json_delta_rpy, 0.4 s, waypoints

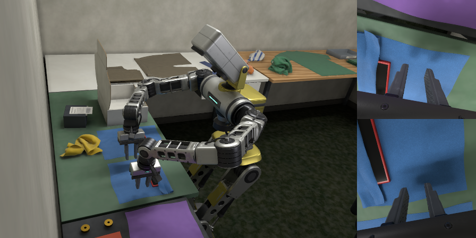R 482 -9 50, 0 18 -98, 100 -1 0, 29. L 486 179 50, 0 -17 -98, 100 -1 0, 30. Base. Camera 790 1038 895, -38 -78 -50, -92 38 11

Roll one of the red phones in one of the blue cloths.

{"right": {"position": {"x": 62.5, "y": 0.1, "z": -15.0}, "rotation": {"roll": 0.0, "pitch": -0.1, "yaw": 0.0}}, "left": {"position": {"x": 63.2, "y": -1.3, "z": -14.2}, "rotation": {"roll": 0.0, "pitch": -0.1, "yaw": 0.0}}}
